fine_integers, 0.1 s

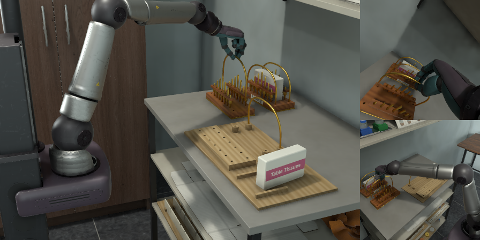R 679 249 196, 28 1 -96, 96 3 28, 2, tips 15 37 124, 24 54 125, 7 54 125, -10 43 56, -22 42 51. Base. Camera -50 -1226 668, 30 86 -41, 94 -33 0
67907,24936,19644,20348,21014,3033,167,1542,3729,12373,2370,5412,12494,679,5380,12524,-982,4259,5600,-2193,4169,5065,0,0,0

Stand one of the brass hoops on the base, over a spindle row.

69256,24994,17792,20314,21003,3126,0,1628,4754,12067,2260,4916,12310,562,4840,12217,-994,4196,5633,-2141,4129,5090,-1,-3,0
